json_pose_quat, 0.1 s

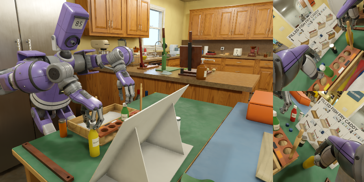R 674 -248 127, 0 0 -100, 91 42 0, 12, tips 15 30 124, 24 57 125, 6 58 125, -10 42 56. L 621 -10 157, 0 2 -100, -97 26 0, 40, tips 15 -19 124, 24 -75 126, 7 -74 126, -10 -40 66. Base. Camera 1182 -631 424, -60 76 -26, 78 62 1
{"right": {"position": [0.674, -0.248, 0.127], "rotation": [0.001, -0.541, -0.841, 0.000], "gripper": 0.012, "thumb": [0.015, 0.030, 0.124], "index": [0.024, 0.057, 0.125], "middle": [0.006, 0.058, 0.125], "ring": [-0.010, 0.042, 0.056]}, "left": {"position": [0.621, -0.010, 0.157], "rotation": [0.006, -0.610, 0.792, 0.005], "gripper": 0.040, "thumb": [0.015, -0.019, 0.124], "index": [0.024, -0.075, 0.126], "middle": [0.007, -0.074, 0.126], "ring": [-0.010, -0.040, 0.066]}, "base": [0.000, 0.000, 0.000]}

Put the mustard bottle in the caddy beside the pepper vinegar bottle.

{"right": {"gripper": 0.001, "thumb": [0.017, 0.050, 0.118], "index": [0.022, 0.046, 0.121], "middle": [0.006, 0.050, 0.121], "ring": [-0.010, 0.043, 0.056]}, "left": {"position": [0.624, -0.008, 0.174], "rotation": [0.015, -0.607, 0.795, 0.014], "gripper": 0.041, "thumb": [0.015, -0.019, 0.125], "ring": [-0.010, -0.040, 0.065]}}
